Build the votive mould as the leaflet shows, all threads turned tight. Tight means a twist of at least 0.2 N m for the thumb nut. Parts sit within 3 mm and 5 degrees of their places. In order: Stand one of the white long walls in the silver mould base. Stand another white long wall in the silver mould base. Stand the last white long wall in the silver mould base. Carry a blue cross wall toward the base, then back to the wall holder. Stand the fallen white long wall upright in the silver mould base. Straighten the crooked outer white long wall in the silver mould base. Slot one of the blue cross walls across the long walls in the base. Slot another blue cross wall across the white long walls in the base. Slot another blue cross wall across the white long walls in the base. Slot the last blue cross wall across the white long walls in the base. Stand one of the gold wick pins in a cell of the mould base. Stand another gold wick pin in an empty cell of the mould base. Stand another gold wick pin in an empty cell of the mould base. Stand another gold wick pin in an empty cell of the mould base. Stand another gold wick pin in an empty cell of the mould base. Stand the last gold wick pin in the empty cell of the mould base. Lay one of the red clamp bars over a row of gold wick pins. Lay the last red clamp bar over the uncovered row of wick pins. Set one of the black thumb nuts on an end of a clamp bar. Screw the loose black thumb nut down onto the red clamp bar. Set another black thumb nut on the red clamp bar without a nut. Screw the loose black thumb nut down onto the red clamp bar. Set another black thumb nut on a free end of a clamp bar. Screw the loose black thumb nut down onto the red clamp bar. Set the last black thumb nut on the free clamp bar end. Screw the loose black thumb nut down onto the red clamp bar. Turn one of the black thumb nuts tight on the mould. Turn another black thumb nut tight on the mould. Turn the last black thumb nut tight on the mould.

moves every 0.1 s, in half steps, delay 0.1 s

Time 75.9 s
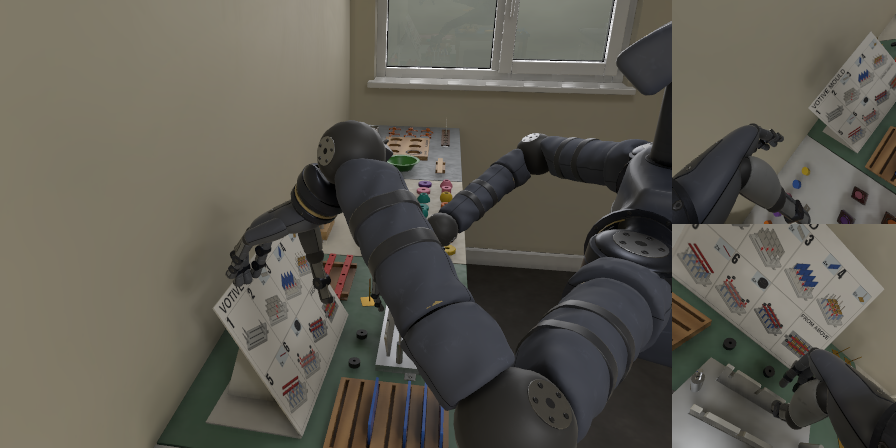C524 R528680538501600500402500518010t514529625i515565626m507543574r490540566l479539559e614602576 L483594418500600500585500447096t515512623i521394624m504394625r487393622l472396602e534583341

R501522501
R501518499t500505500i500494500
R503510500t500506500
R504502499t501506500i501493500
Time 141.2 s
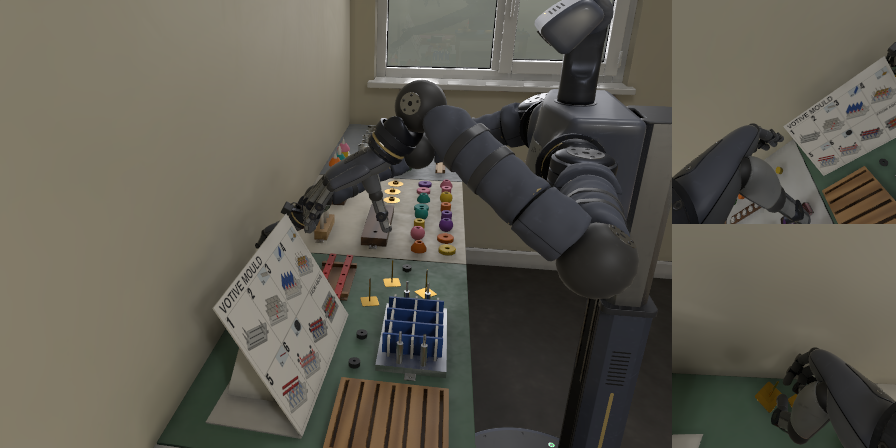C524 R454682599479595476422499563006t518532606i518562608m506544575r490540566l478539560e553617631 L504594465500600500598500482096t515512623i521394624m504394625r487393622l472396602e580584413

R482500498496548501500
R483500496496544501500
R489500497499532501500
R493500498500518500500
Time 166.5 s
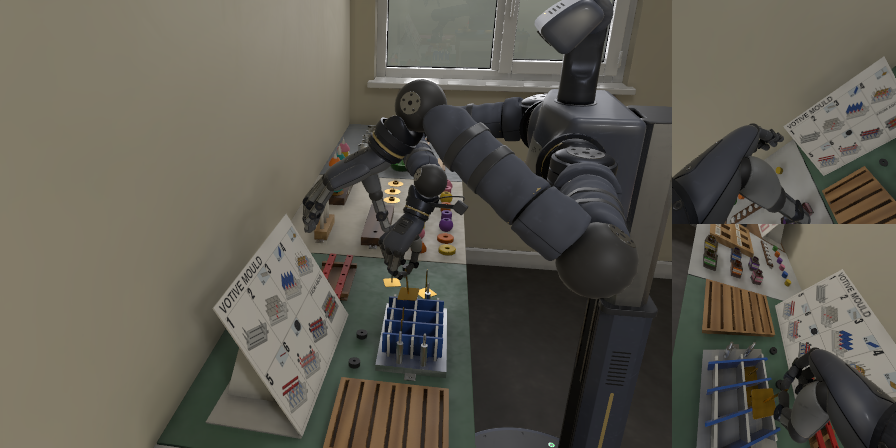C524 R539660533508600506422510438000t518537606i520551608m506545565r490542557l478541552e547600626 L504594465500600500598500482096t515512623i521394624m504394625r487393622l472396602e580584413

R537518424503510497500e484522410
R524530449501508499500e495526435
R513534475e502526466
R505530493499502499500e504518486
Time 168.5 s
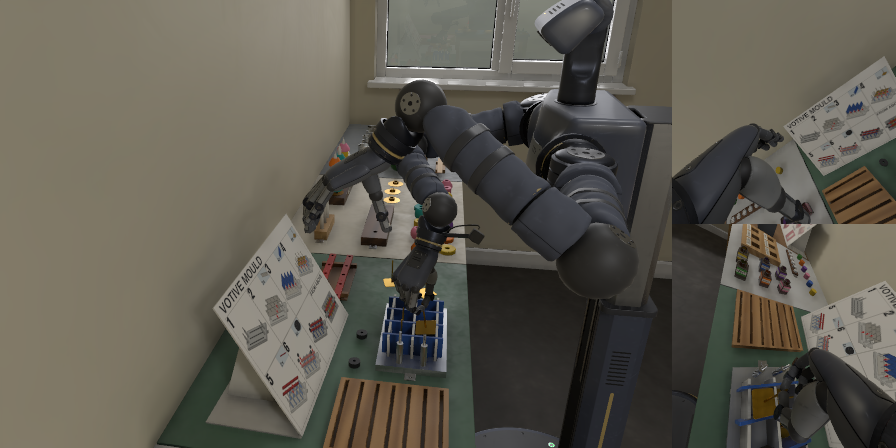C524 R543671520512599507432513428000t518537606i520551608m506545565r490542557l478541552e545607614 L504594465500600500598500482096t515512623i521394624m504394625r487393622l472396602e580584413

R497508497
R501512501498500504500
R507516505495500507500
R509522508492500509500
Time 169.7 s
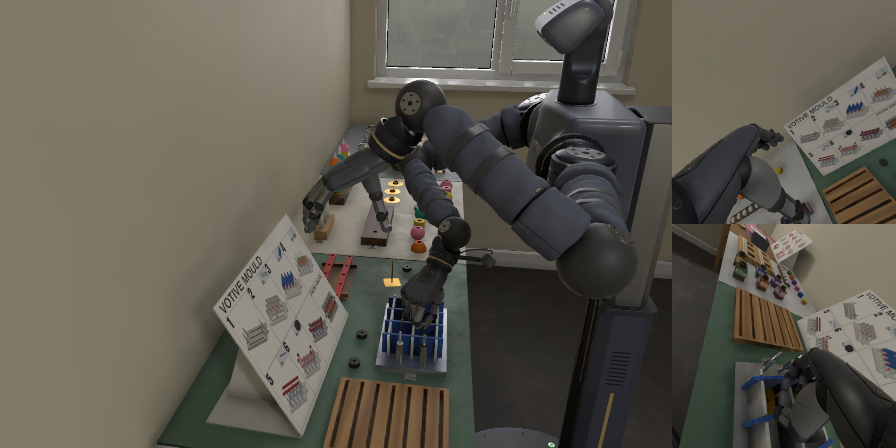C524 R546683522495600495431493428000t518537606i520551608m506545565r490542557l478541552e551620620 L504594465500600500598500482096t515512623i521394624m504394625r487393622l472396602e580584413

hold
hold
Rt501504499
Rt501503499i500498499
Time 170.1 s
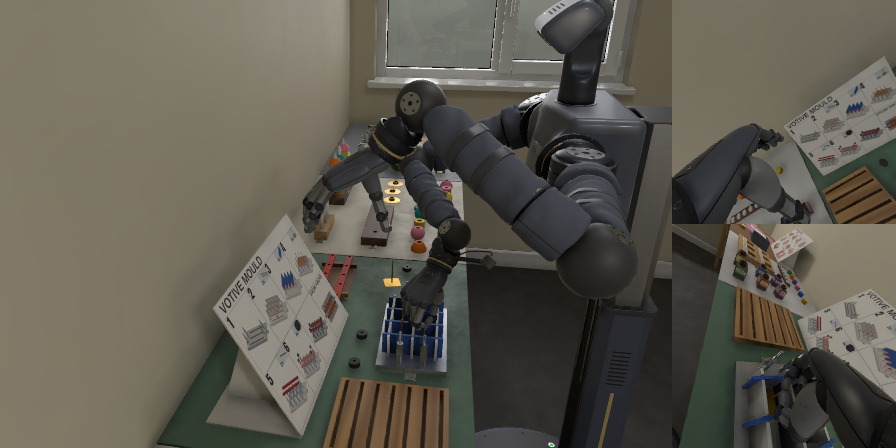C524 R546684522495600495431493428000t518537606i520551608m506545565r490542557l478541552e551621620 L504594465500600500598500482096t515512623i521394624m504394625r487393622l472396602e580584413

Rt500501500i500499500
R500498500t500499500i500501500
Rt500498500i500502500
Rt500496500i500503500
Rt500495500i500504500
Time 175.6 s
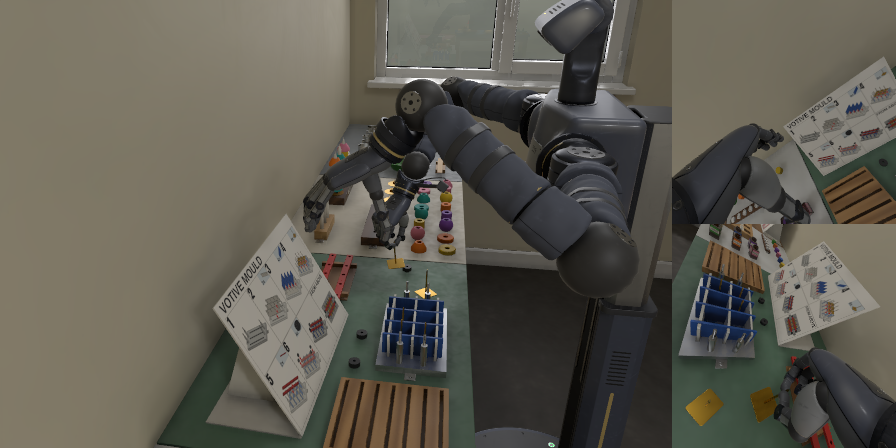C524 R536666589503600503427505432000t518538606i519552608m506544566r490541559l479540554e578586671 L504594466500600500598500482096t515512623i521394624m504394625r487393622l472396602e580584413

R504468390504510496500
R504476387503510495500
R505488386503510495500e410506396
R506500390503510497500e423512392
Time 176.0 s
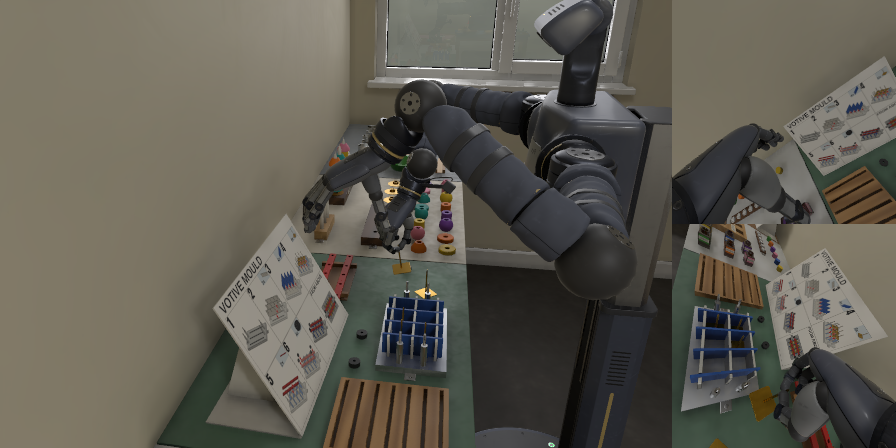C524 R536660566508600506422510438000t518538606i519552608m506545564r490541558l478541553e559587653 L504594465500600500598500482096t515512623i521394624m504394625r487393622l472396602e580584413

R504514411503508497500e443518406
R502528436501506499500
R502534469501506499500
R500534492
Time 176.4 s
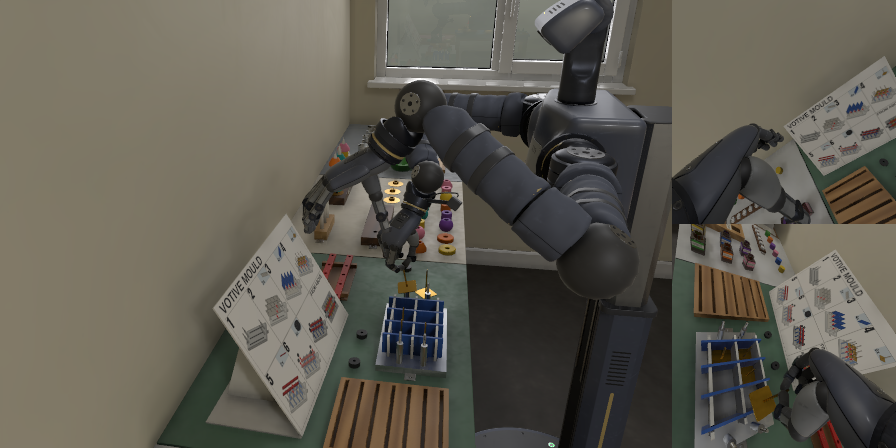C524 R537664548510599507419512442000t518538606i519552608m506545564r490541558l478541553e550592637 L504594465500600500598500482096t515512623i521394624m504394625r487393622l472396602e580584413

R500520500
hold
hold
R500500500500502500500
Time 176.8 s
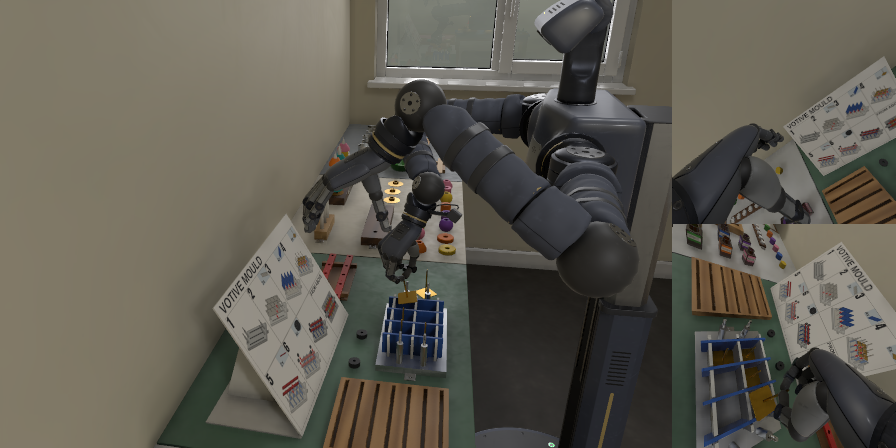C524 R537668548510599508419513443000t518538606i519552608m506545564r490541558l478541553e550594637 L504594466500600500598500482096t515512623i521394624m504394625r487393622l472396602e580584413

R500502500501504501500
R501506501504508504500
R501508501507510505500
R500508500505510503500
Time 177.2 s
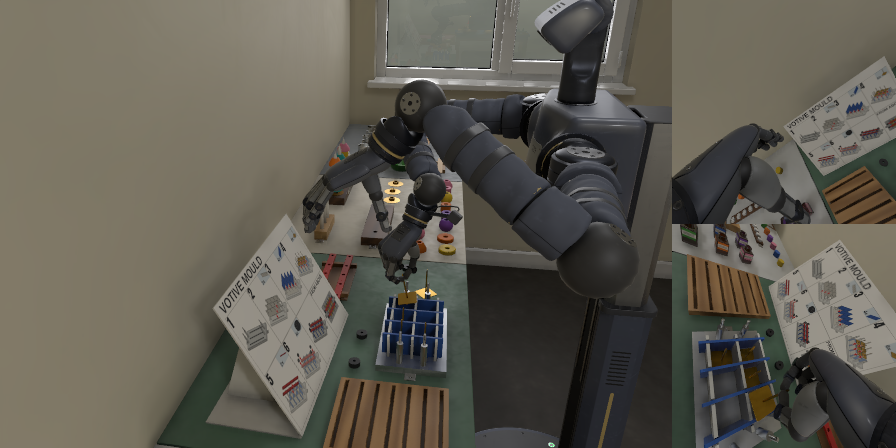C524 R537669548509599509416512447000t518538606i519552608m506545564r490541558l478541553e549595635 L504594466500600500598500482096t515512623i521394624m504394625r487393622l472396602e580584413

R499506499504506502500
R500506500
R499506501501502501500
R496506498
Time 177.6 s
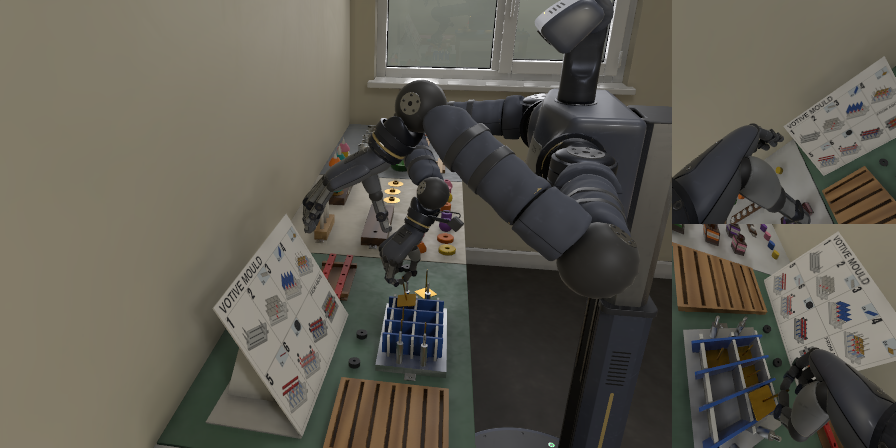C524 R536670548508599511414513450000t518538606i519552608m506545564r490541558l478541553e548596633 L504594465500600500598500482096t515512623i521394624m504394625r487393622l472396602e580584413

R492506494
R495506494
R497508497
R501512501497500503500
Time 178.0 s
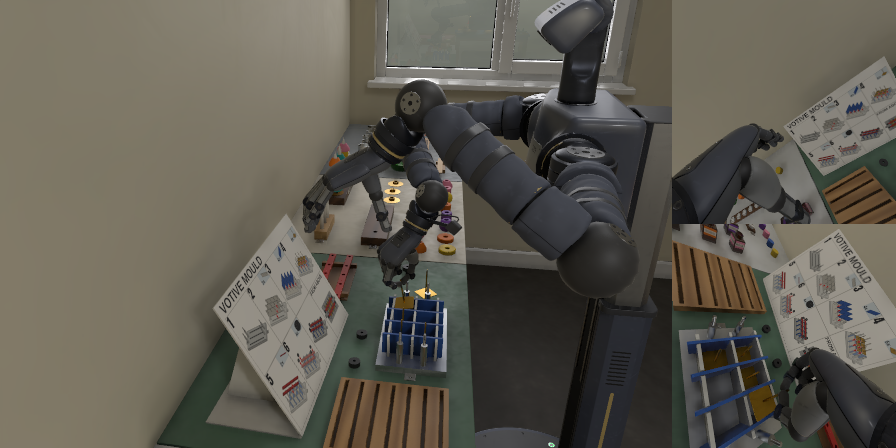C524 R535671547508599511414512451000t518538606i519552608m506545564r490541558l478541553e548597632 L504594465500600500598500482096t515512623i521394624m504394625r487393622l472396602e580584413

R505516506495500507500
R509522508492500509500e508518515
R511526509489500515500
R512530508489500515500
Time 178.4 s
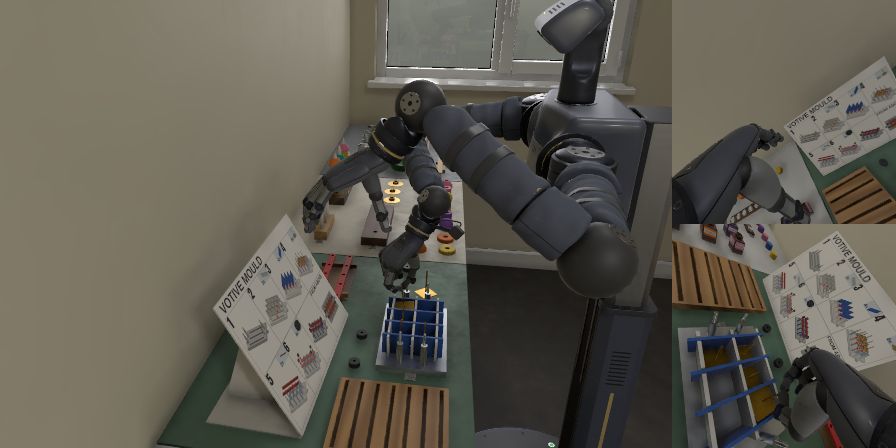C524 R536676548502600507413506451000t518538606i519552608m506545564r490541558l478541553e550602635 L504594465500600500598500482096t515512623i521394624m504394625r487393622l472396602e580584413

R511530506491500514500
R507528505492500512500
R505524503492500509500
R504516502494500505500
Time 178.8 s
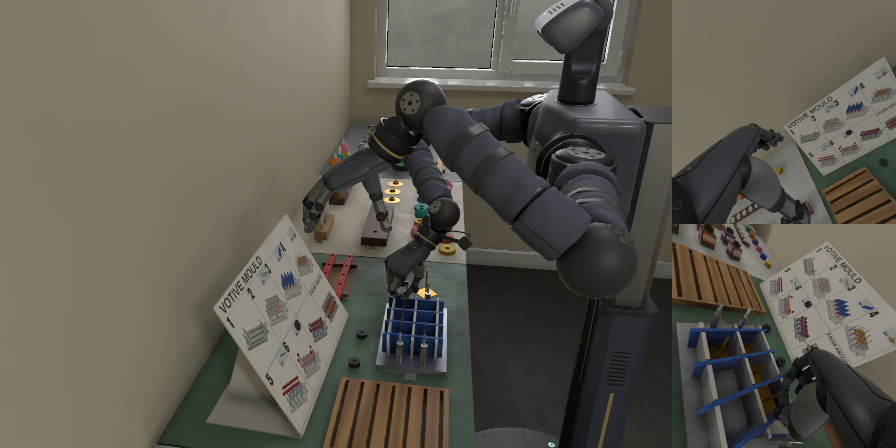C524 R538682549492600501413494451000t518538606i519552608m506545564r490541558l478541553e553610638 L504594465500600500598500482096t515512623i521394624m504394625r487393622l472396602e580584413

R501510501
hold
hold
hold
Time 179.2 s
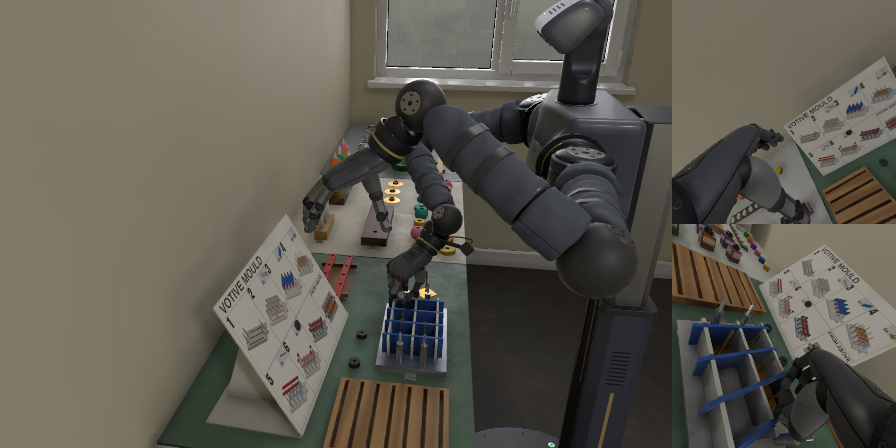C524 R538684549491600499413492451000t518538606i519552608m506545564r490541558l478541553e554611638 L504594465500600500598500482096t515512623i521394624m504394625r487393622l472396602e580584413

Rt500502499i500498498r500501500
Rt500500499i500499500r500500499
Rt500498500i500502500r500499500
Rt500497500i500503500r500499500
Rt500496501i500504500
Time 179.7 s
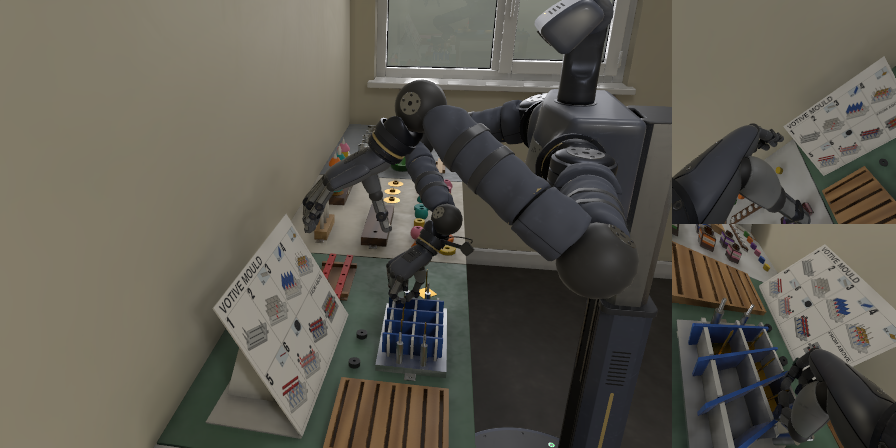C524 R538684549491600499413492451000t518536606i519553608m506545564r490541558l478541553e554611638 L504594465500600500598500482096t515512623i521394624m504394625r487393622l472396602e580584413

Rt500494500i499508500m500499503r500500502l500500502
Rt500497500m500499506r500500504l500500503
Rt500499500m500499507r500499504l500500503
Rt500501500m500500506r500498503l500500503
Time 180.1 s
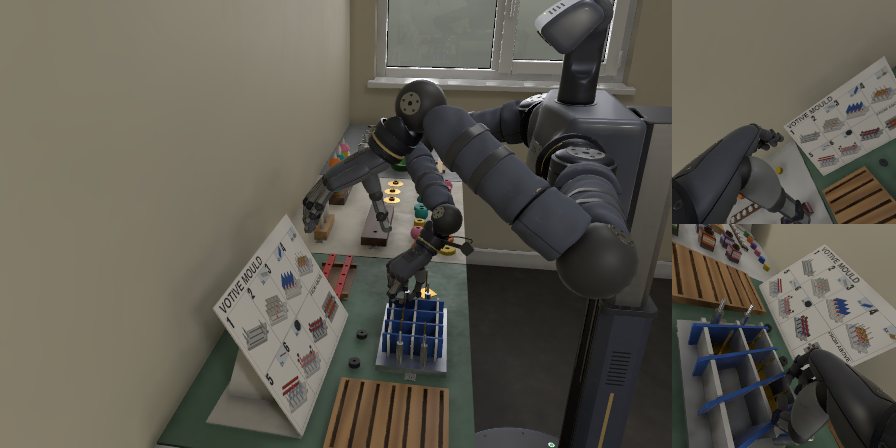C524 R538684549491600499413492451006t518531606i518561608m506543568r490540561l478541555e554611638 L504594465500600500598500482096t515512623i521394624m504394625r487393622l472396602e580584413

Rm500500504r500499503
hold
Rl500500501
R500490500m500500501r500501502
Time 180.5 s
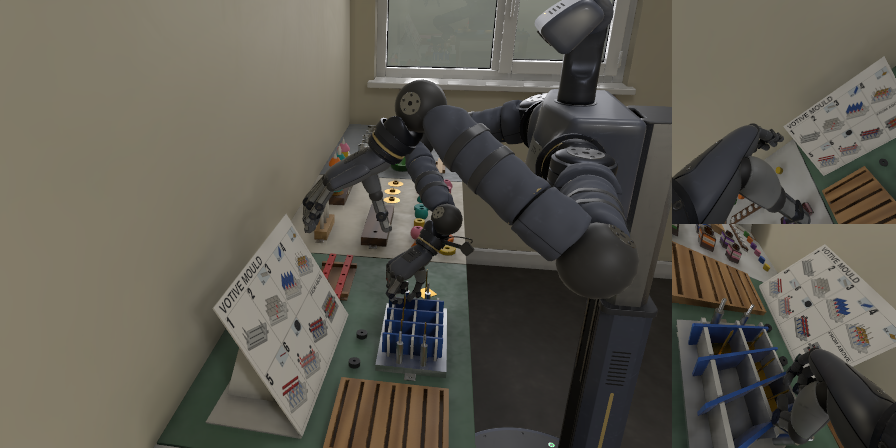C524 R538684549491600499413492451005t518532606i518562608m506543573r490539564l478541557e554611638 L504594465500600500598500482096t515512623i521394624m504394625r487393622l472396602e580584413

R500478500
R495470507500502500500l501498502
R488470513499508501500e498476510
R471474531496518501500
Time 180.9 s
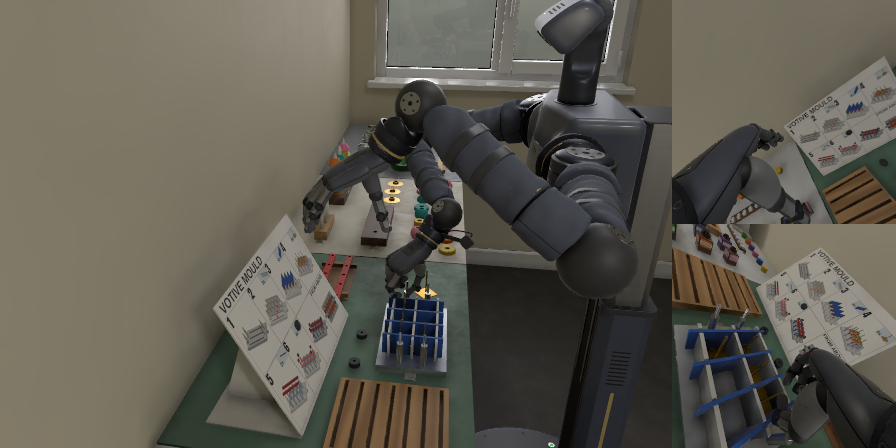C524 R537678550491600499412491453005t518532606i518562608m506543574r490540566l478539559e554608640 L504594465500600500598500482096t515512623i521394624m504394625r487393622l472396602e580584413

R449482554494530500500
R433488573492538500500
R426492582492540500500e530490551
R424494583492540500500e527486545
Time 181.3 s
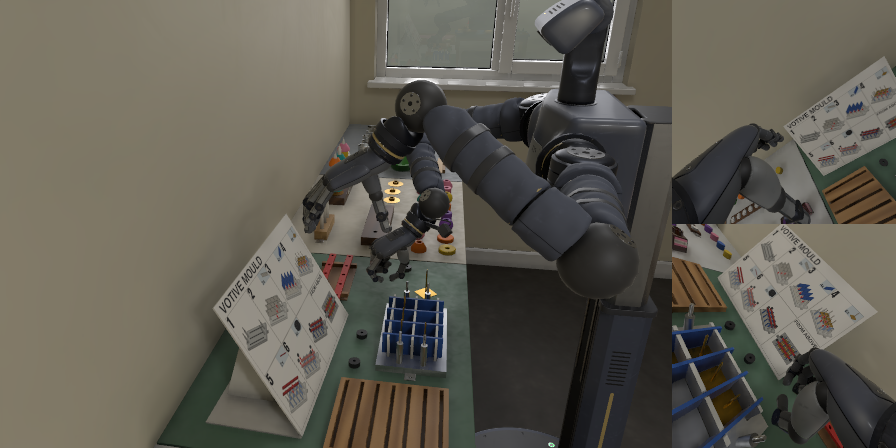C524 R524675564490599496403490477005t518532606i518562608m506543574r490540566l479539560e559606650 L504594465500600500598500482096t515512623i521394624m504394625r487393622l472396602e580584413

R420496582490542501500e525490537
R422498580490542501500e524494533
R423500582492542500500e520498525
R423500585492542500500e516500518
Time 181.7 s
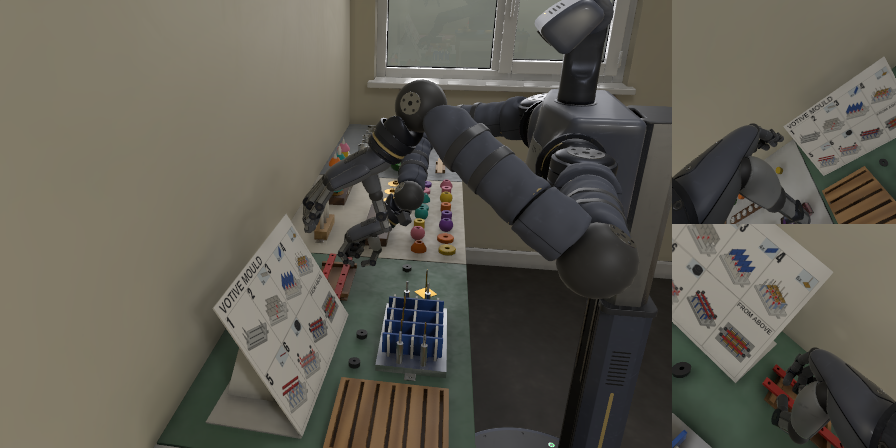C524 R507674582488599492401489508005t518532606i518562608m506543574r490540566l479539560e564604656 L504594465500600500598500482096t515512623i521394624m504394625r487393622l472396602e580584413

R423502585492542500500e511500512
R423500582491542502500e505502506
R423500582491542502500e500502500
R423502582492542500500
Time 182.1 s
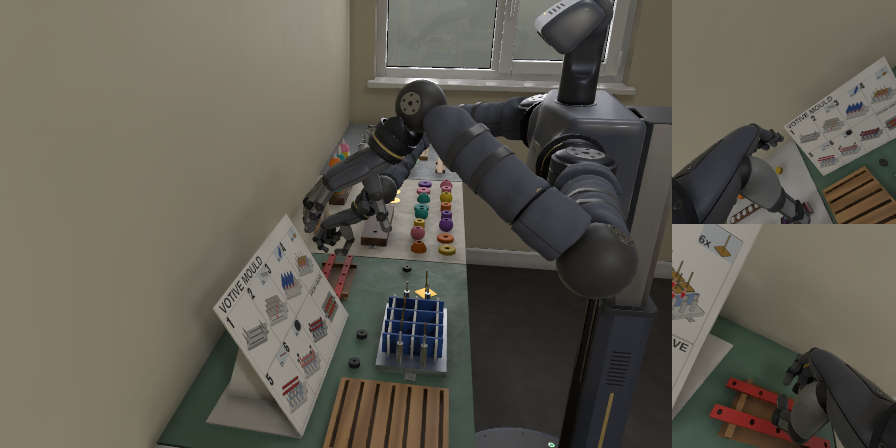C524 R491675600485598489408491539005t518532606i518562608m506543574r490540566l479539560e566604658 L504594465500600500598500482096t515512623i521394624m504394625r487393622l472396602e580584413

R423502582492542500500
R425504581490542501500
R423504582491542502500e482506476
R423506582493542501500e476506467
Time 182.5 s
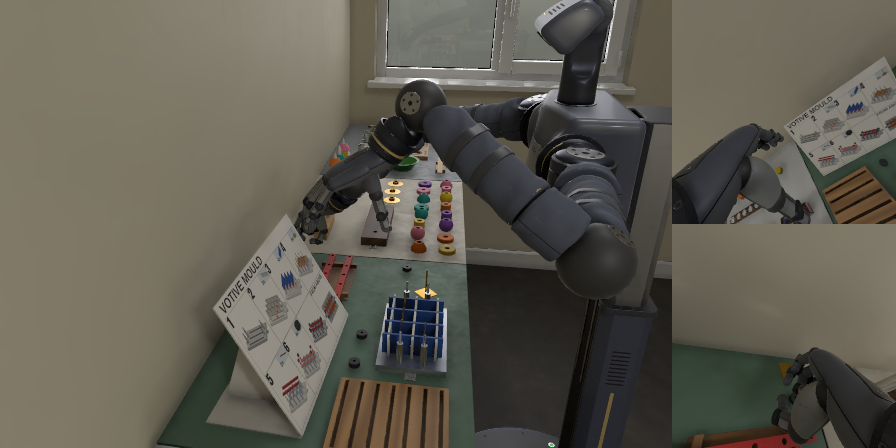C524 R475676618482598487425495566005t518532606i518562608m506543574r490540566l479539560e563606655 L504594466500600500598500482096t515512623i521394624m504394625r487393622l472396602e580584413

R423508582493542501500e470508457
R431514572492538500500
R443516559493532501500
R462518542496524501500
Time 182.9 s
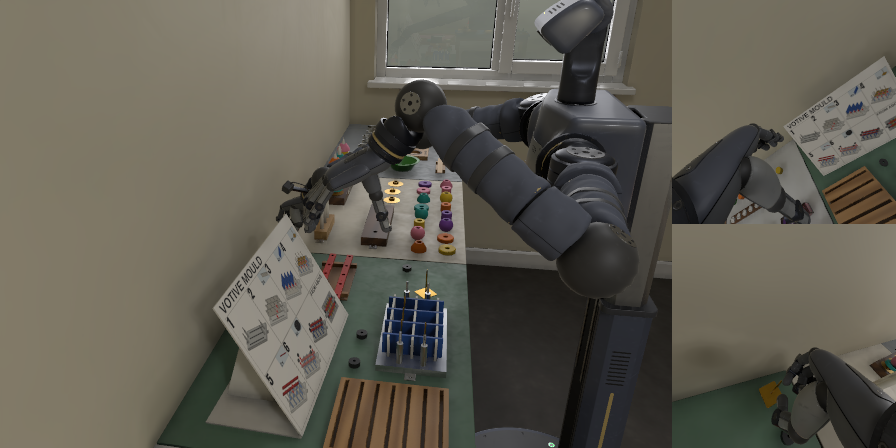C524 R460678633479597487446500584005t518532606i518562608m506543574r490540566l479539560e557608645 L504594465500600500598500482096t515512623i521394624m504394625r487393622l472396602e580584413

R482522519499514501500
R496520504
R500510500501502501500
hold
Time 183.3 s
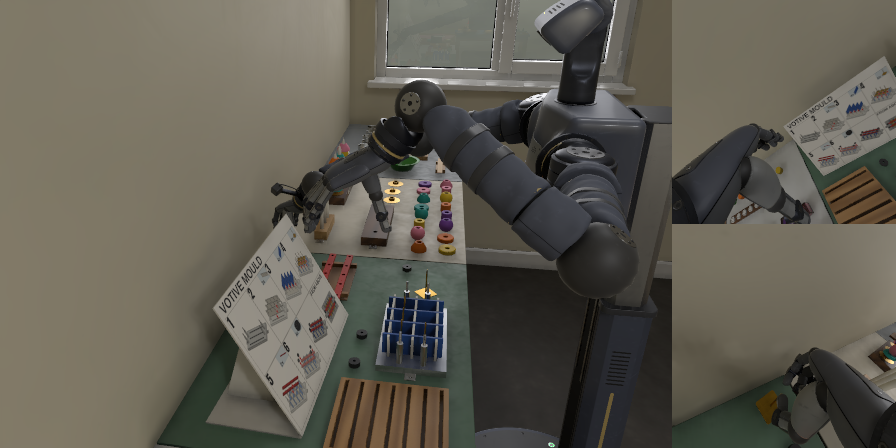C524 R458682636477597487452500587005t518532606i518562608m506543574r490540566l479539560e555611641 L504594465500600500598500482096t515512623i521394624m504394625r487393622l472396602e580584413

hold
R500506503501500499500
R498512504501502499500
R500520503
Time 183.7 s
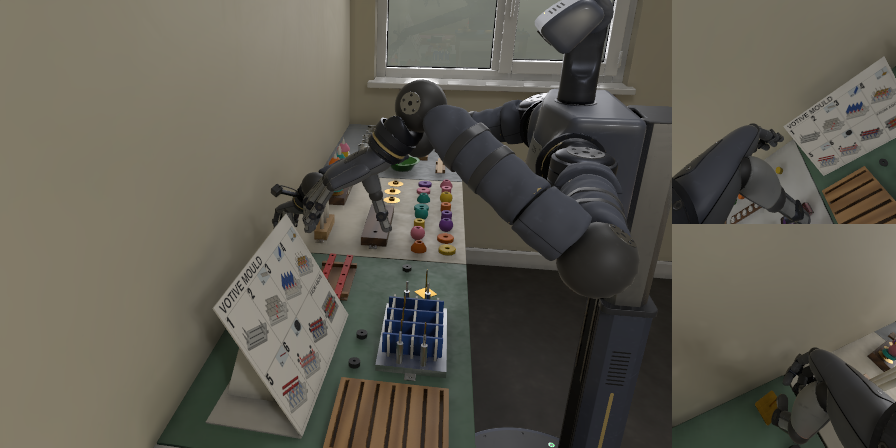C524 R458683637478597488452500588005t518532606i518562608m506543574r490540566l479539560e555611640 L504594465500600500598500482096t515512623i521394624m504394625r487393622l472396602e580584413

R500524503500502500500t500504500i500495500
R501522501t500505500
R500516500i500494500
Ri501494499
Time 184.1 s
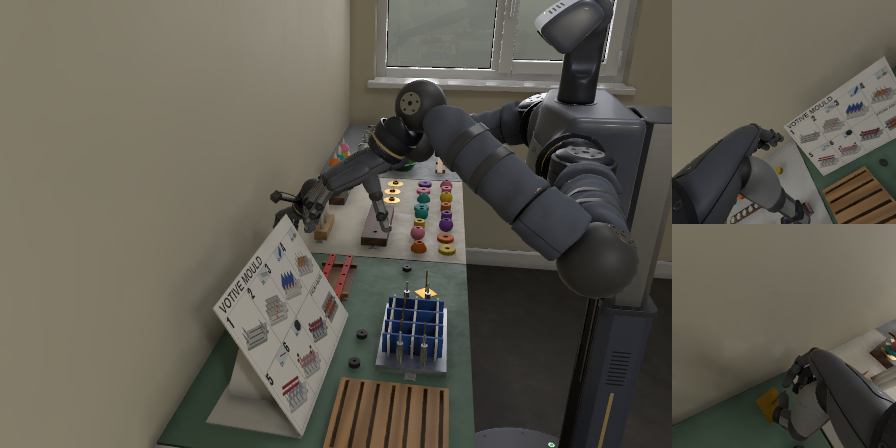C524 R458688637477597488453500588000t518536606i518557608m507543574r490540566l479539560e555614638 L504594465500600500598500482096t515512623i521394624m504394625r487393622l472396602e580584413

R500504500i501494499
Rt500501500
R500500500t500498499i500499499
Rt500501498i500498498m500500498r500500498l500500498
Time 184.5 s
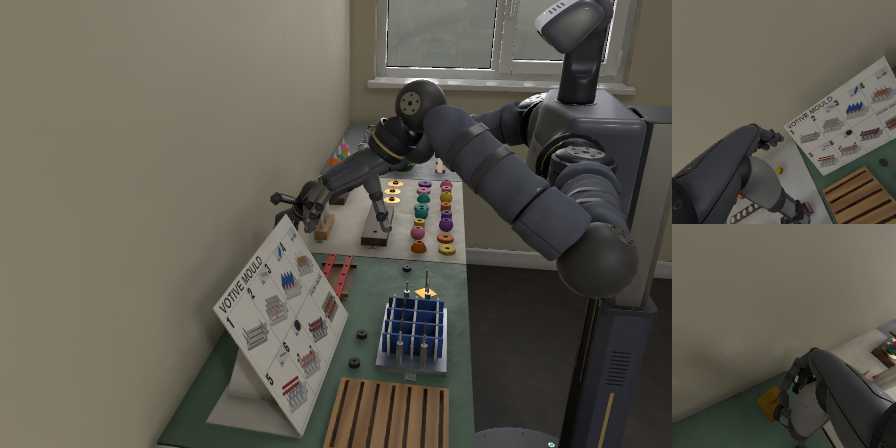C524 R457688637477597488453500588000t517536606i519553608m507543574r490540566l479539560e555614637 L504594465500600500598500482096t515512623i521394624m504394625r487393622l472396602e580584413

Rt500502498m500500497r500500497l501500497
R500498500t501504499i501497499m500500497
R501488499m500500497r500500497l501501497
R504478496500496500500m500500497r500500497
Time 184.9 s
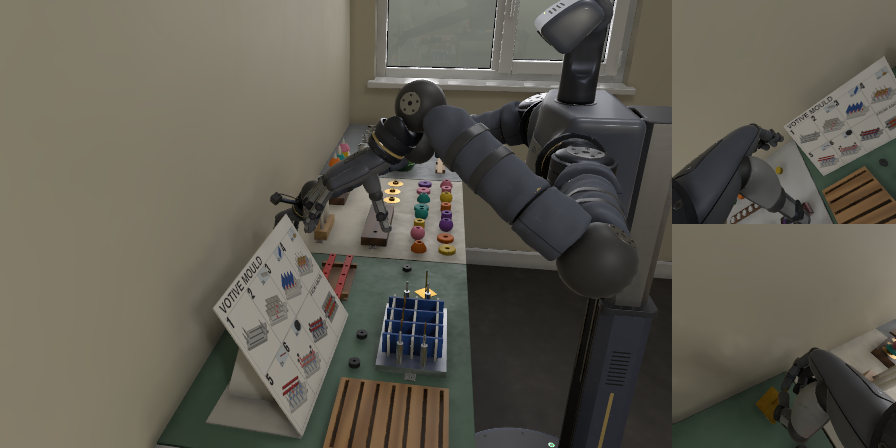C524 R457687637478597488453500588000t518537606i520552608m507543571r490540563l479539556e555614638 L504594465500600500598500482096t515512623i521394624m504394625r487393622l472396602e580584413

R518472481499490499500t500503499i500497499m500500497l500500498
R535472464500482497500i500496498m500500497r500501497l500500498e517474549
R551470443500476497500m500500497
R564472430500472497500
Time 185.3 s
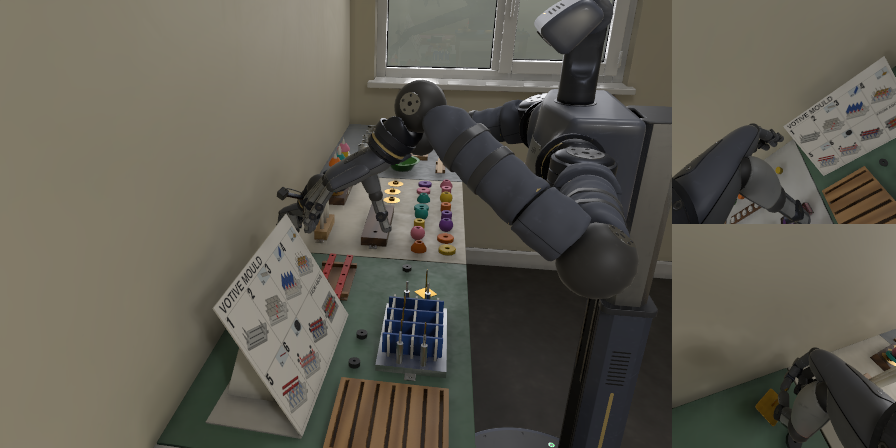C524 R464681629480597486443500582000t517537606i519552608m507543567r490541559l479540554e558609647 L504594465500600500598500482096t515512623i521394624m504394625r487393622l472396602e580584413

R568472423499470496500t501504498m500501498r500501499l500501499
R570474422499468496500e521482535
R568476420499468496500e515482526
R568478420499470496500r500501499l500501499e512484519
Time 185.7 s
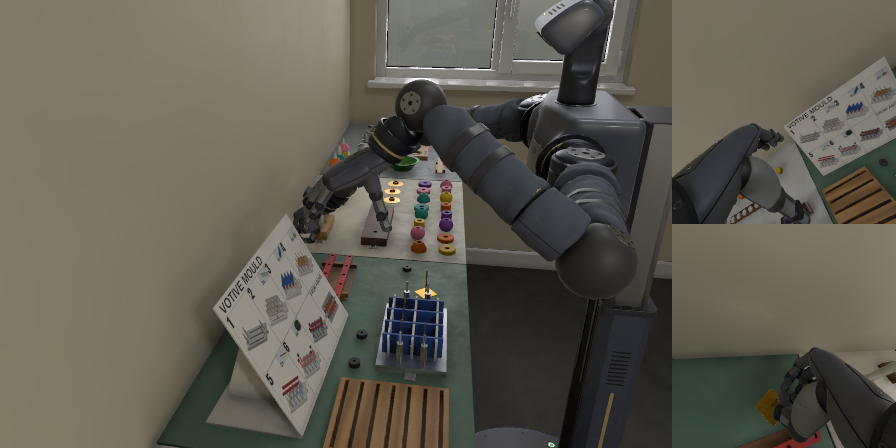C524 R479676612486597482426502567000t518537606i519552608m507544565r490541558l478541553e563606655 L504594465500600500598500482096t515512623i521394624m504394625r487393622l472396602e580584413

R568480420499470496500e509490513
R570480422500468497500e505490509
R571480421500468497500e501490504
R570480419499468496500
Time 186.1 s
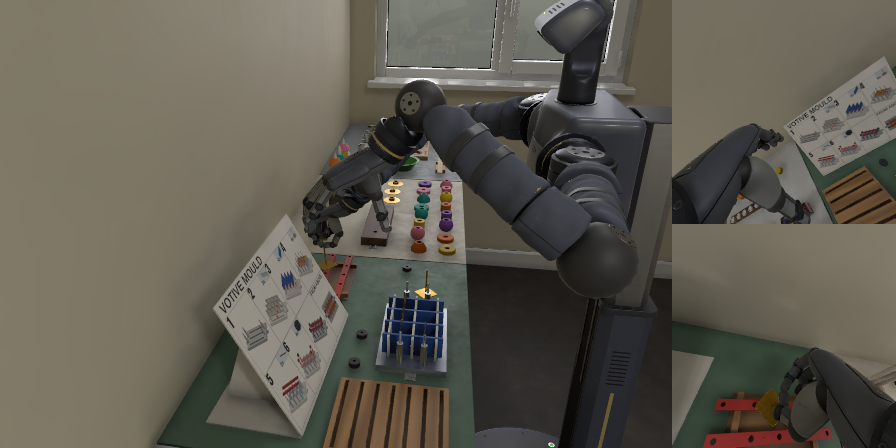C524 R494672595492598480413503549000t518537606i519552608m507544565r490542557l478542552e564603657 L504594465500600500598500482096t515512623i521394624m504394625r487393622l472396602e580584413

R568482420500470494500
R568482420500470494500
R568482420499468496500e484492482
R568482420499468496500e481492479
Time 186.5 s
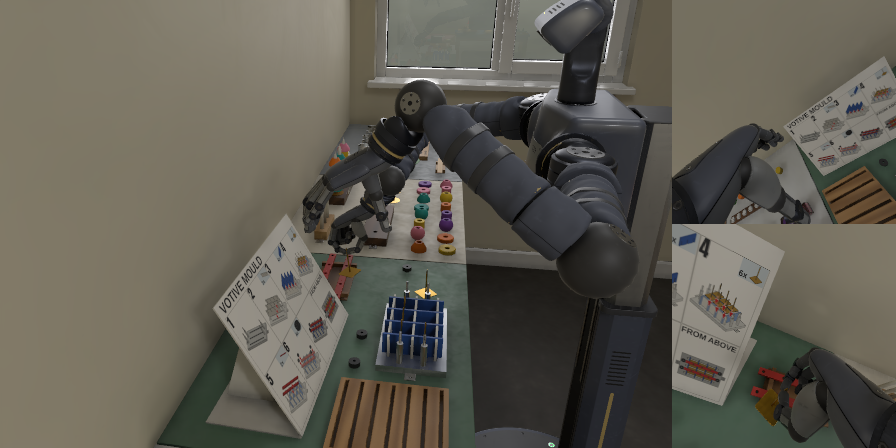C524 R508668578500598479404506528000t518537606i519552608m507544565r490542557l478542552e562602655 L504594465500600500598500482096t515512623i521394624m504394625r487393622l472396602e580584413

R571484421500470497500e479498473
R571484421500470497500e476498467
R568484420499470496500e474498462
R568486420499468496500e473498457
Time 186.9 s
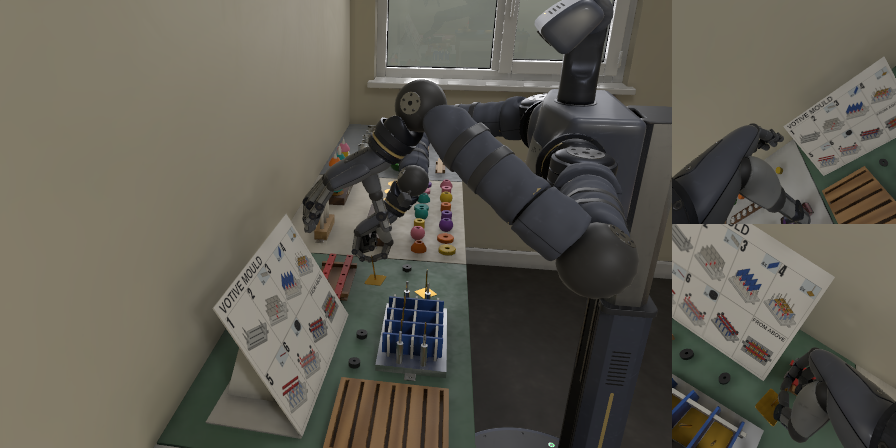C524 R523664561507598480401508506000t518537606i519552608m507544565r490542557l478542552e557602648 L504594465500600500598500482096t515512623i521394624m504394625r487393622l472396602e580584413

R570488419500468497500e472504450
R570490419500470497500e469500442
R570494419499470496500
R567498425499472496500
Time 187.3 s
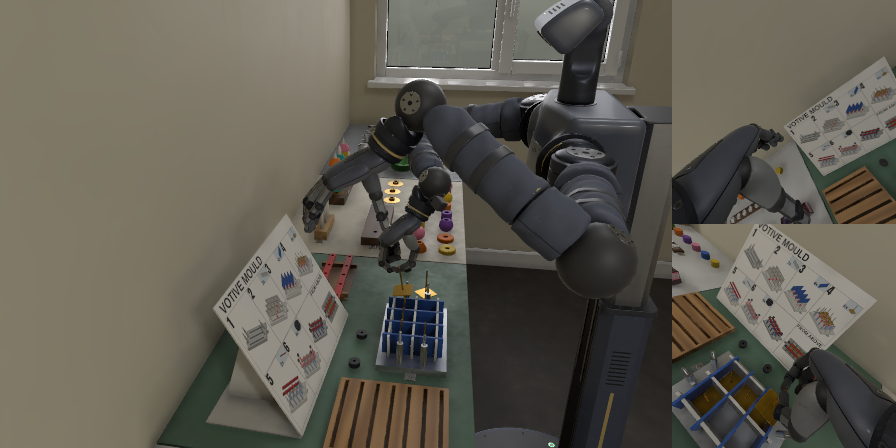C524 R538662543513598482402510483000t518537606i519552608m507544565r490542557l478542552e551602637 L504594465500600500598500482096t515512623i521394624m504394625r487393622l472396602e580584413

R555508438500476497500
R538518455500480497500
R520524477499488499500
R507526493499494499500
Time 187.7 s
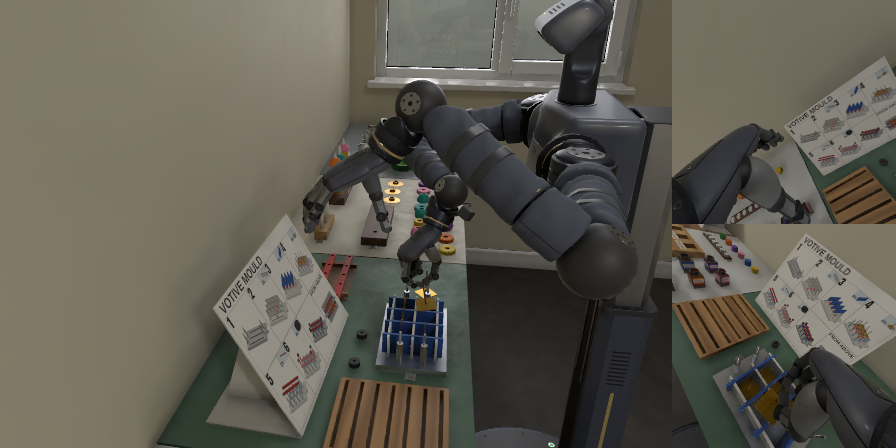C524 R547665533517597485406512469000t518537606i519552608m507544565r490542557l478542552e548606628 L504594465500600500598500482096t515512623i521394624m504394625r487393622l472396602e580584413

R503518500
hold
hold
hold
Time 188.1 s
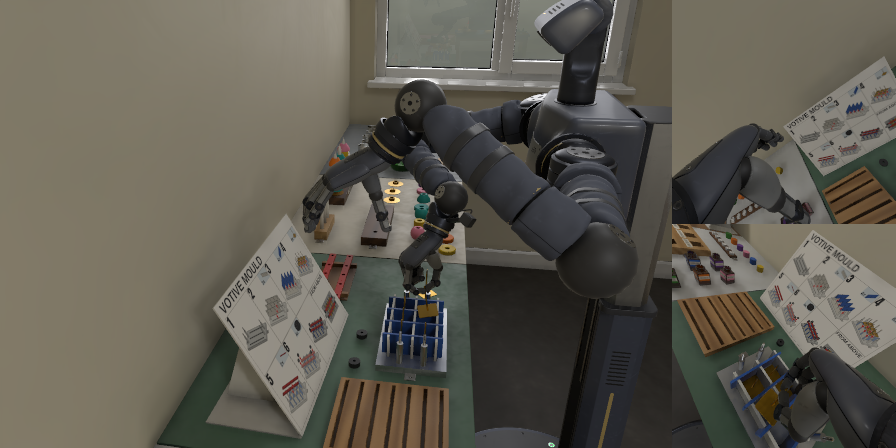C524 R547668533518597484406512469000t518537606i519552608m507544565r490542557l478542552e549607628 L504594465500600500598500482096t515512623i521394624m504394625r487393622l472396602e580584413

R499500501501504501500
R499502501503508500500
R501506501504514502500
R500508500504518502500e496506477
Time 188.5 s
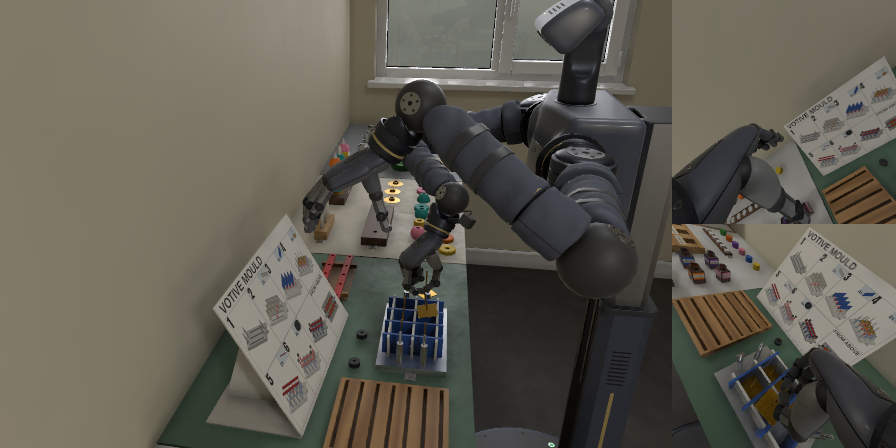C524 R547668533516598485404512474000t518537606i519552608m507544565r490542557l478542552e548608626 L504594465500600500598500482096t515512623i521394624m504394625r487393622l472396602e580584413

R501508499506518500500
R500506500504514502500
R500506500
R499506501
